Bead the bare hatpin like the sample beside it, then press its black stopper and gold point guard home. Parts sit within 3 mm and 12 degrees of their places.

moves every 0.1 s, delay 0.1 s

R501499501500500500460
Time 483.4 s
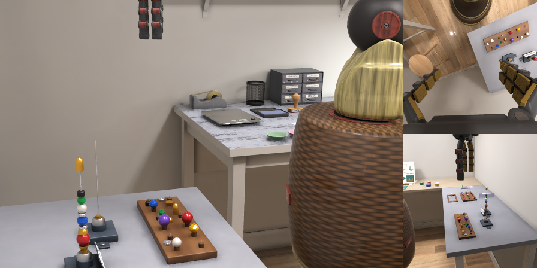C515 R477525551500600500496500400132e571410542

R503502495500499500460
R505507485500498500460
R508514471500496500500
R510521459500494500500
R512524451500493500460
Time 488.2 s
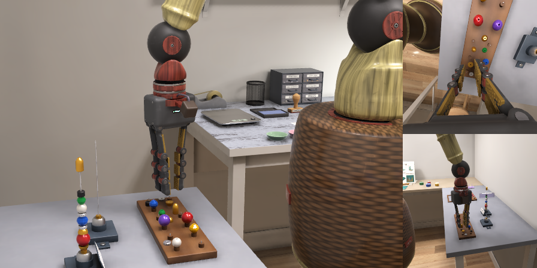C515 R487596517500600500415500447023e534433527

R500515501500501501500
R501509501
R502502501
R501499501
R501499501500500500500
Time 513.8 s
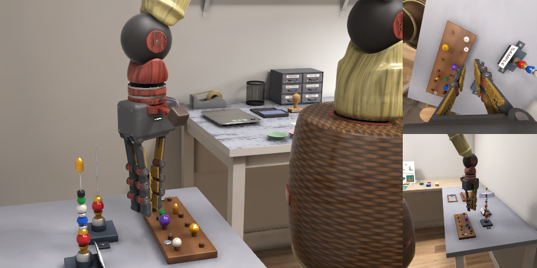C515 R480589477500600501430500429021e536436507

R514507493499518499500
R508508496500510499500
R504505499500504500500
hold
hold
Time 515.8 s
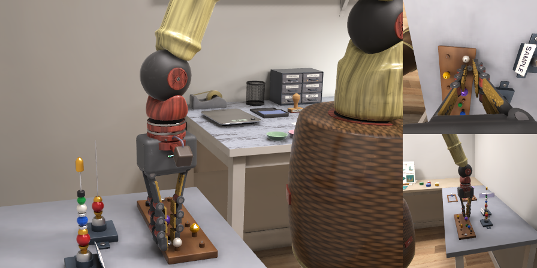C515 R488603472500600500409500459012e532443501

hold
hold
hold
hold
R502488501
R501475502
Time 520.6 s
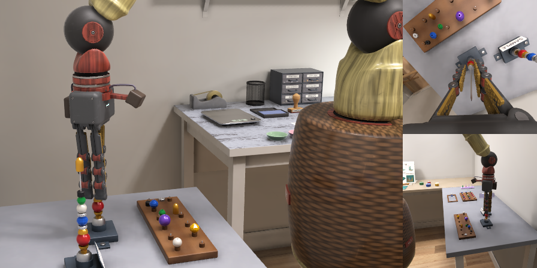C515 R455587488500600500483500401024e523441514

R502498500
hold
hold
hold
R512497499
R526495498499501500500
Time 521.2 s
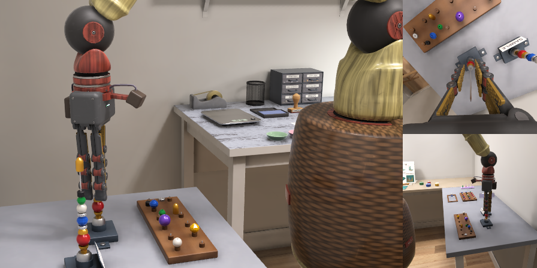C515 R455587488500600500483500401025e524441514

R541494502500507500500
R548495510500515501500
R541502527500528500500
R527508542500539499500
R515513544500539499500
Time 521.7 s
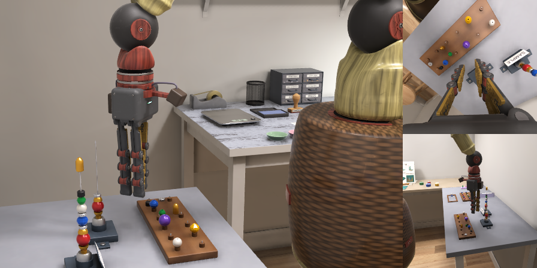C515 R473586490499600500467500406025e535433517

R510513536500532500500
R507512523500521500500
R504510512501511500500
R502505505501504500500
hold
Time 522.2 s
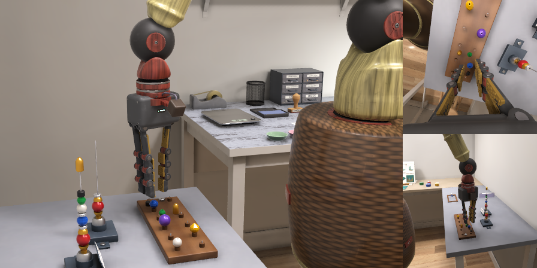C515 R479593508500600499421499438025e533435524

R501498501500500500500
hold
R501500501
R499506502500499500500
R498513502500498500500
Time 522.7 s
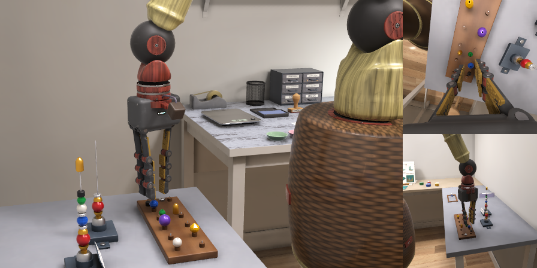C515 R480594509500600500420500440025e532435524

R499514502
R501512501
hold
R502500501
hold
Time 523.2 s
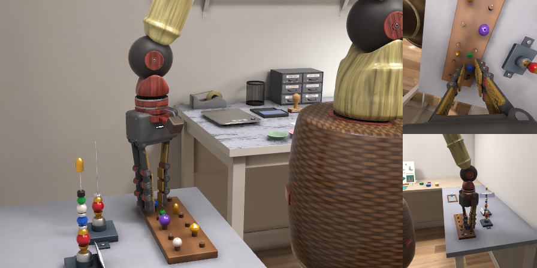C515 R479601509500600500421500438025e528439523

R501499501500500500485
hold
hold
hold
hold
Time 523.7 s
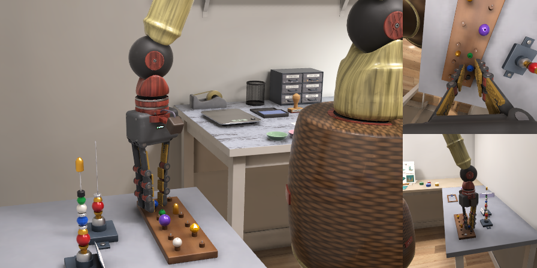C515 R479601509500600500421500438025e528439523

hold
hold
hold
R501498501500500500494
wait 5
R501488501
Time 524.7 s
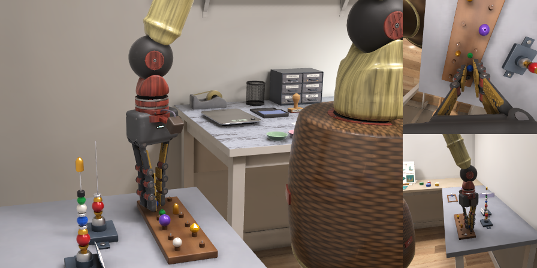C515 R479601510500600500421501438015e528439523

R500476500500499500500
R496462496500495500500
R491453492500490500500
R485448488500484500500
R482448486500481500500
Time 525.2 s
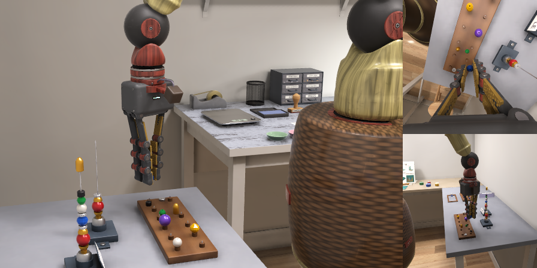C515 R477586508500600500426500433015e536431524

R480448484500480499500
R479448483499479499500
R477454481499478500500
R474463479500477500500
R473478478500480500500
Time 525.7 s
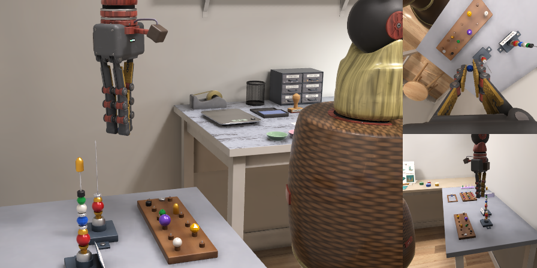C515 R466560498500600500457500410015e544424524

R475491479500484500500
R481500485499488500500
R489501490499493501500
R496500496499497501500
hold
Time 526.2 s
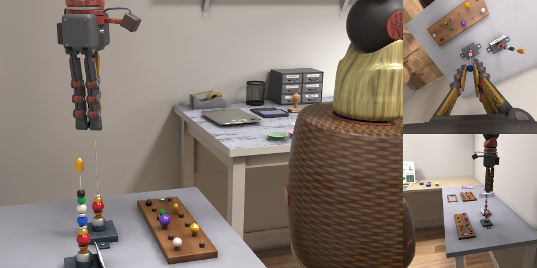C515 R454555488500600500483500401015e537427519

hold
hold
hold
R501499501
R503501501
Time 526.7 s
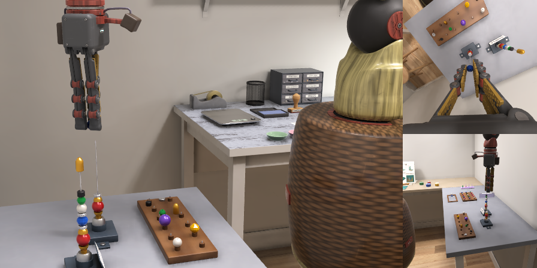C515 R454555488500600500483500401015e537427519

R505505501
R505508501
R504507501
R502506501
R501505501
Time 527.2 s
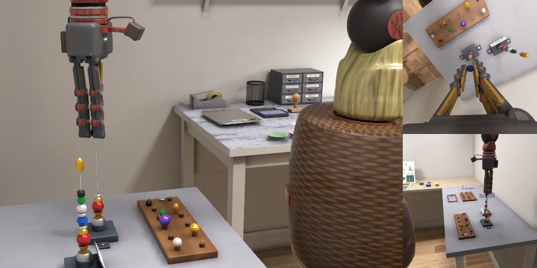C515 R455558488500600500483500401015e536428519

R501504501
hold
hold
hold
R501508501
R501520501
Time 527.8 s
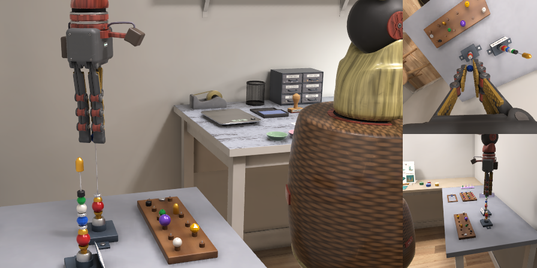C515 R455561488500600500483500401015e535429518

R501531501
R501535501
R501535501
R502530501
R502522501
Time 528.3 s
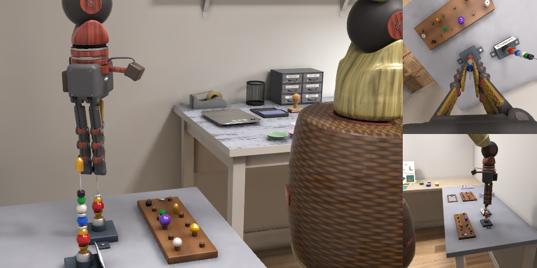C515 R455577488501600500483500401015e528437516

R502514501500500501510
R501506501
R501500501500500500500
R501498501
hold
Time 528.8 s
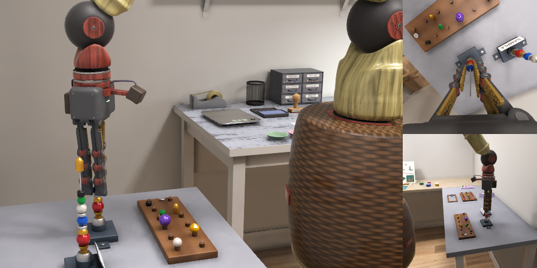C515 R455585488500600500483500401021e525440514

hold
hold
hold
R513498499
R526498498
R541499503500499500500
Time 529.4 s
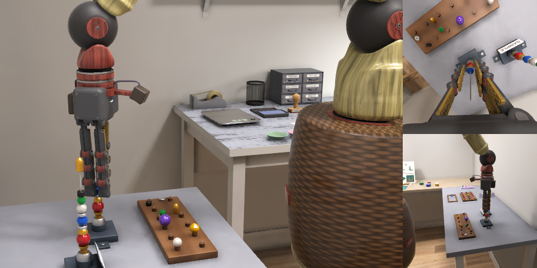C515 R459585487500600500483500401025e526440514

R549500511500499500495
R542504530500498500500
R529506548500497500500
R519508557500497499500
R515508556500498499500
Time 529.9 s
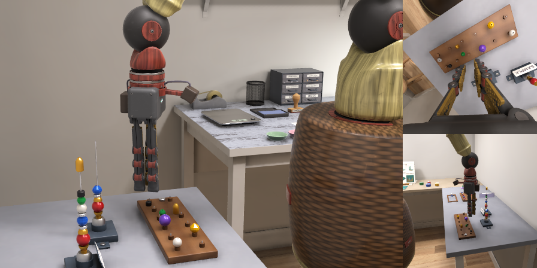C515 R478587502500600500487500401020e536432520

R513508548501498500500
R512508539501498500500
R507508525
R504509514
R502506506
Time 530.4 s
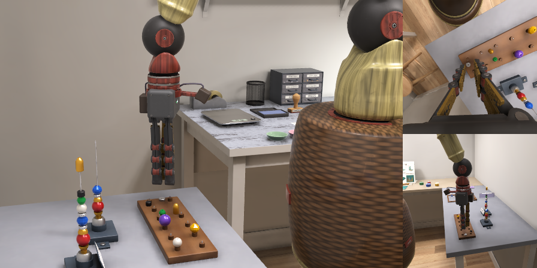C515 R484593523500600499489499401020e536432531

hold
hold
hold
R500508501500498500500
R499517500500496500500
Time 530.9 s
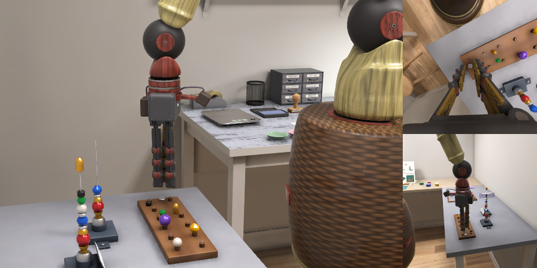C515 R484594524500600500490500401020e535433531

R500520500
R501516501
R502509501
R501503501
hold
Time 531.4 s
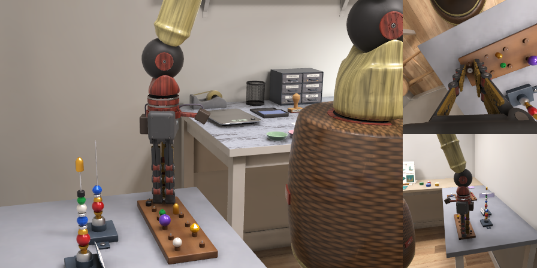C515 R483603523500600500493500400020e529439531

hold
hold
R501500501500500500488
hold
hold
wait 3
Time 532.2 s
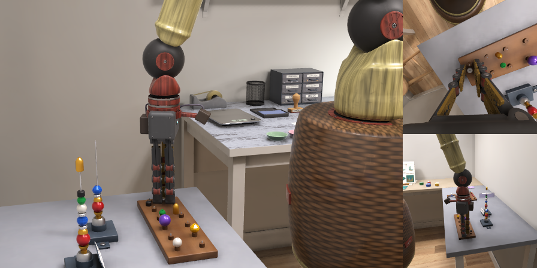C515 R483603523500600500493500400018e528439531

hold
hold
hold
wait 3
R501486501
R500472500
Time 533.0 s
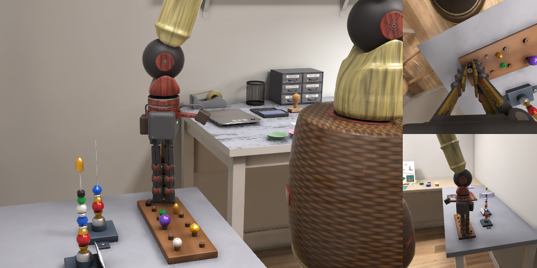C515 R483603523500600500493500400012e528439531

R495457493
R489450484500501499500
R481446476500502499500
R477448472500503499500
R475449469500503500500
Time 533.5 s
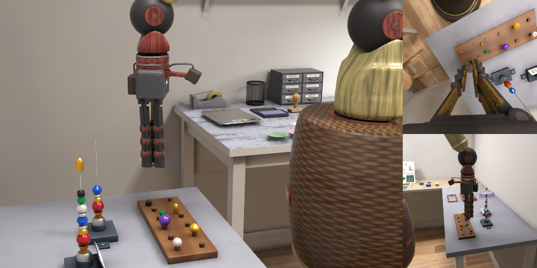C515 R477579515500600500491500400012e540428529

R475450468500503500500
R473453467499503500500
R472461465499503500500
R473476465
R476490469500502500500
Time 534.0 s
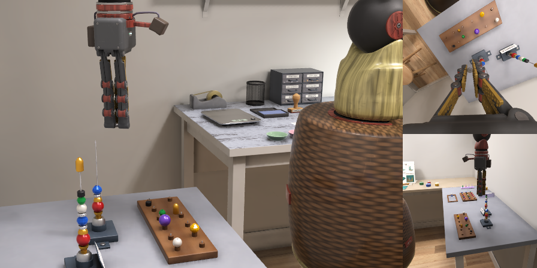C515 R464557499500600500486500401012e544423524

R482499477
R489502485499501501500
R496501494499501501500
hold
hold
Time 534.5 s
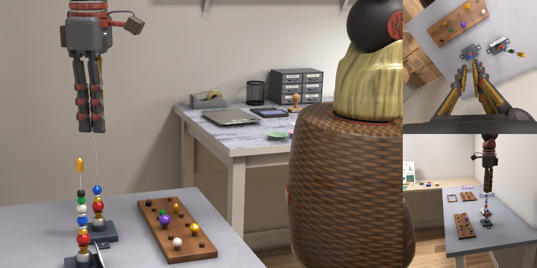C515 R455556487500600500483500401012e537427519

R501498501
hold
R502503500
R505507501
R505508501
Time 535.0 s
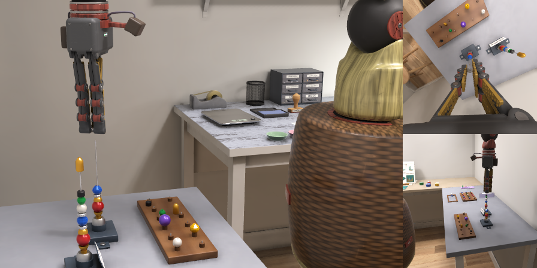C515 R456557487500600500483500401012e537428519

R503506501
R502506501
R501506501
hold
hold
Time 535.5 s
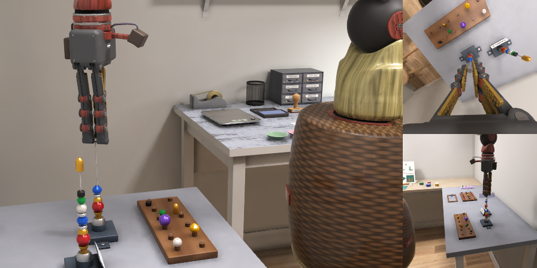C515 R457561487500600500483500401012e536429518

hold
R501507502
R501516502
R501526501
R500530501
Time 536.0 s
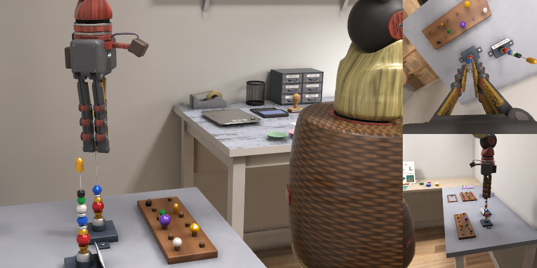C515 R457566487500600500483500401012e534431517

R501530501
R501525501
R502517501
R502511501499500500514
R501505501
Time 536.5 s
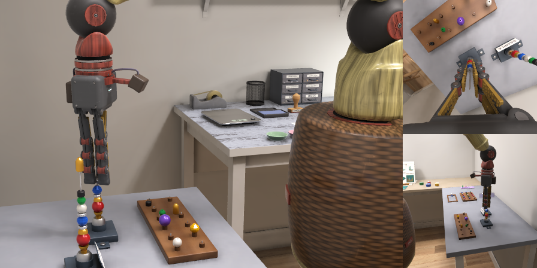C515 R457581487500600500483500401012e528437515

hold
Re494498496
hold
hold
hold
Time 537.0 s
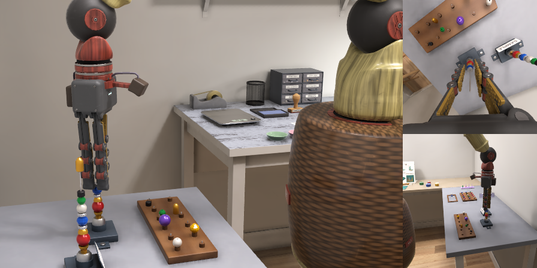C515 R456582487501600500483500401026e526438515

hold
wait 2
R513498499
R527499496500500500496
R541502488
R549506480
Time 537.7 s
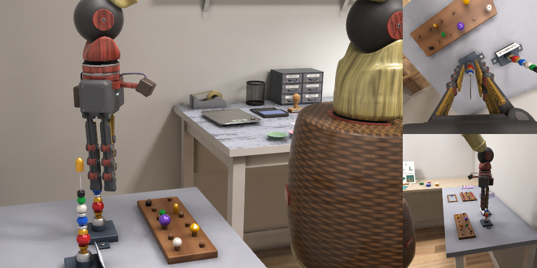C515 R460582487501600500483500401027e529436514

R550512472500499500500
R546515468
R538516471
R530515478
R520513487
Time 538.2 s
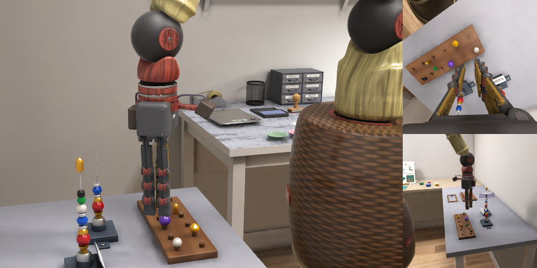C515 R486589472500600501484500401023e538434505

R512511494
R505505498499499500500
hold
R501498500500500500500
hold
